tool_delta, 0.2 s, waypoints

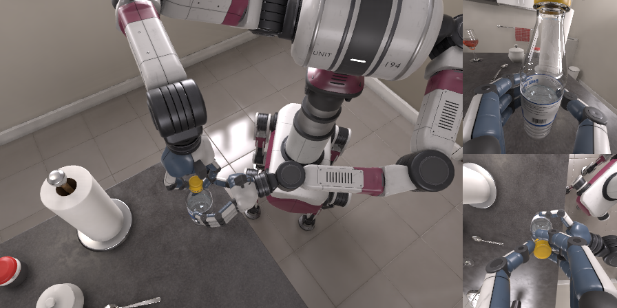R -70 570 281, 0 100 0, 81 0 59, 20, tips 0 -16 144, 23 2 141, 0 22 147, -23 18 146. L -63 697 274, -95 17 -26, -27 -1 96, 50, tips 0 36 144, 23 -30 146, 0 -31 146, -23 -32 146. Camera 790, 2 86 52, 100 -2 0

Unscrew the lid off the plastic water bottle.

R500499493501500481486t500526487i500500501m500471487r500480492 L499500499500500500485t500465489i500521494m500519495r500521494
